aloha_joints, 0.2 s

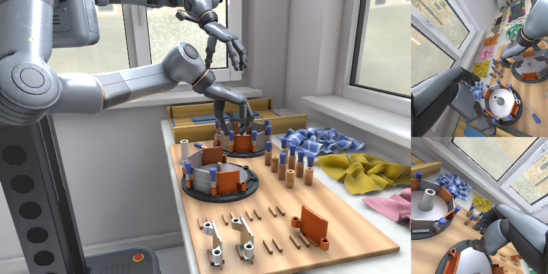R joints -8 43 -34 125 -9 -70 63, 466 -233 130, 9 -4 -99, 97 -23 10, 21, tips 16 28 124, 25 66 125, 6 65 125, -13 40 66. L joints 76 55 -76 105 -106 47 -158, 499 -30 274, 1 -1 -100, -65 76 -1, 96, tips 17 13 122, 29 -106 123, 6 -107 125, -18 -107 121. Torso joints 757. Base. Camera 236 -916 368, 20 92 -34, 97 -23 -4
[1.325, 0.953, -1.327, 1.834, -1.848, 0.812, -2.757, 1.00, 0.017, 0.013, 0.122, 0.029, -0.106, 0.123, 0.006, -0.107, 0.125, -0.018, -0.107, 0.121, -0.141, 0.746, -0.587, 2.180, -0.155, -1.224, 1.108, 0.22, 0.016, 0.028, 0.124, 0.025, 0.066, 0.125, 0.006, 0.065, 0.125, -0.013, 0.040, 0.066, 0.757, 0.000, 0.000, 0.000]

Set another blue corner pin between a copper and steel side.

[1.325, 0.954, -1.327, 1.834, -1.847, 0.813, -2.758, 1.00, 0.017, 0.013, 0.122, 0.029, -0.106, 0.124, 0.006, -0.107, 0.125, -0.018, -0.107, 0.121, -0.057, 0.809, -0.576, 2.133, -0.002, -1.117, 0.991, 0.22, 0.016, 0.027, 0.124, 0.025, 0.066, 0.125, 0.006, 0.065, 0.125, -0.013, 0.040, 0.066, 0.757, 0.000, 0.000, 0.000]
